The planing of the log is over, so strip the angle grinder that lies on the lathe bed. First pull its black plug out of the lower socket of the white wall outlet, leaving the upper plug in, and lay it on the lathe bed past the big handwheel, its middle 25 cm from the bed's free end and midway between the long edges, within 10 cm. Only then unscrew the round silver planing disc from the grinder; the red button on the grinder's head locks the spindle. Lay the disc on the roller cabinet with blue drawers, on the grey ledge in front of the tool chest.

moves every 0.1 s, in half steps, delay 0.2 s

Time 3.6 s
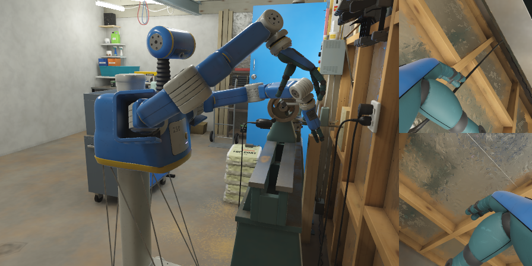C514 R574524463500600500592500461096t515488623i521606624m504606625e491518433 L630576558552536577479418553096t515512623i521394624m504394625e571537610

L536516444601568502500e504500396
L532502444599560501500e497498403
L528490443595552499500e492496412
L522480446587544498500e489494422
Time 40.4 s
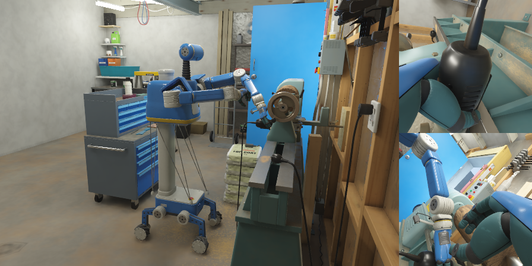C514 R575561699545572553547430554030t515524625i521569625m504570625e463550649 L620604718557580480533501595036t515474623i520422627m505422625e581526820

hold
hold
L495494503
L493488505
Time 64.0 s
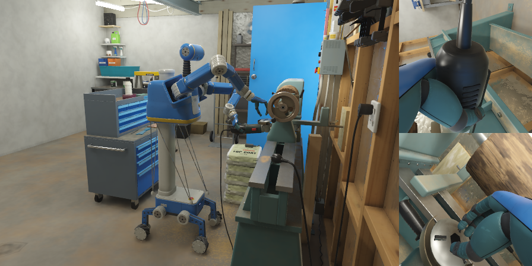C514 R614586743530595490595469491020t515529625i521565625m504563625e527504696 L584620756577559476531498595037t524474623i520424626m510420625e579555862

R485492478498476473500t500505500i500496500m500495500 L490484499486484498500
R485492480498476473500t500505500i500496500m500495500 L490484499486486496500
R487494480498474473500t500506500i500495500m500495500 L490484499489488494500
R487492478498474473500t500506500i500495500m500495500 L492484501491492493500
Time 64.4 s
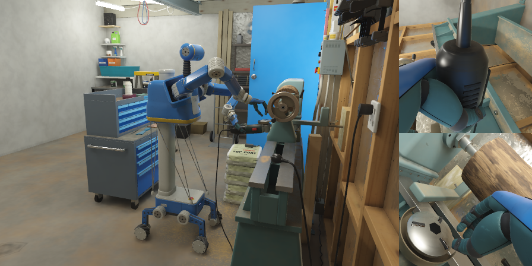C514 R613586739547588495588453507008t515535625i521560625m504557625e523510684 L584620756576562480521506598037t525474623i520424626m509420625e579560862

R489494476498476473500t500506500i500495500m500495500e473548444 L492484499493496491500
R487494478497478475500i500495500m500497500e474544452 L494484499
R488494482497478477500i500495500e475542458
R489492488498484482500t501512495i499493497m500496498 L494484501500500488500
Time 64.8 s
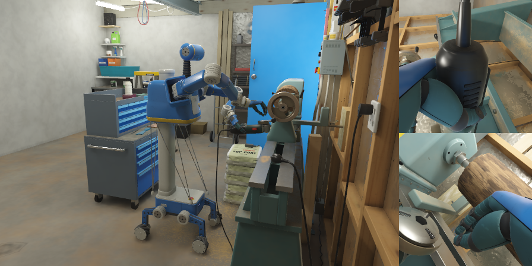C514 R612585735561579502577440522000t516542625i522554626m504551626e517519673 L583620756576562481517510598037t525474623i519424626m509421625e578563863

R491494491498490488500t502525489i498485493m500492496
R492494497499494494500t503529486i498483491m501491495
Rt503523489i499485493m501493496
Rt502513494i500491496m500496498
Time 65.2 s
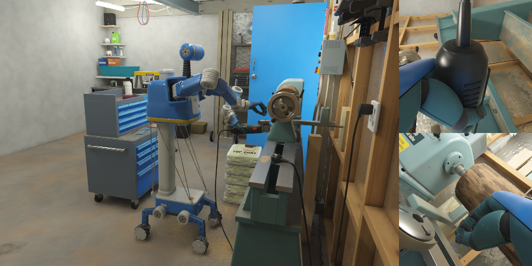C514 R612585732567574507569434529000t514546623i521552625m504549625e514523668 L583620756576562481517509598037t525474623i519424626m509421625e578563863

Rt500505497i499497498m499499499
Rt499499499i497501500m499501500
hold
hold
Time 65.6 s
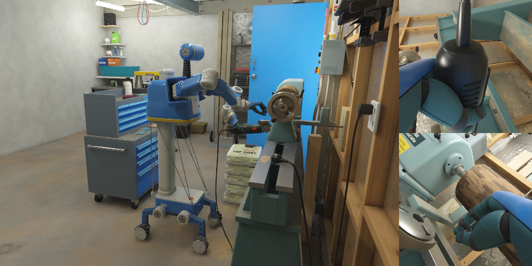C514 R612585733567574507569434529000t515545623i522553625m504549625e514524668 L583620756576562481517509598037t525474623i519424626m509421625e578563862

R492490503 L492482499
R489488505 L490478497
hold
hold
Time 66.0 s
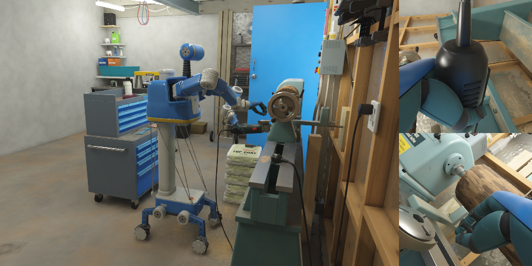C514 R612585733567574507569434529000t515544623i522554625m504550625e513523668 L583620756576562481517509598037t525474623i519424626m509421625e578563862

hold
hold
hold
Rt500502500 L494486501502502488500
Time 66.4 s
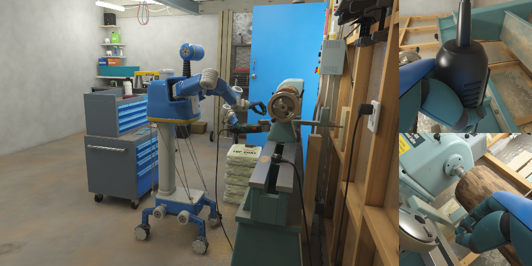C514 R611585733567574507569434529000t515544623i522554625m504550625e513523668 L583620756576562481517509598037t525474623i519424626m509421625e578562862

L494486501504506486500
L494486501506512483500
Rm500499500 L494486501509514481500
L494486503511516481500
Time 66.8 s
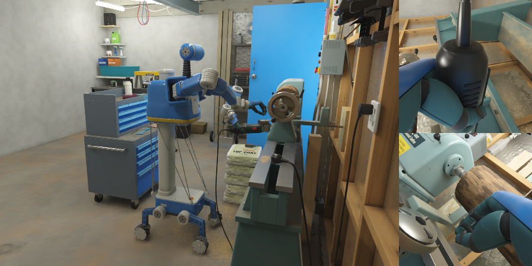C514 R611584733567574507569434529000t515544623i522554625m504550625e513523668 L583620756577561480520506598037t525474623i519424626m509421625e579561862

L494486503511516481500
Ri500498499 L496486501508514483500
L498484502506512483500
L504484499
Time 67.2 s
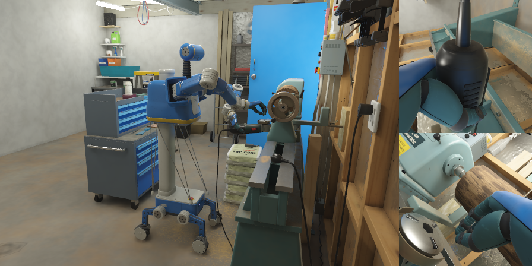C514 R611584733567574507569434529000t515544623i522554625m504549625e513523668 L583620756578558477531497595037t525474623i519424626m509421625e579557862

L508482497
L513484496
Re502502500 L513484496e503488494
Re502502500 L517482494e503486494
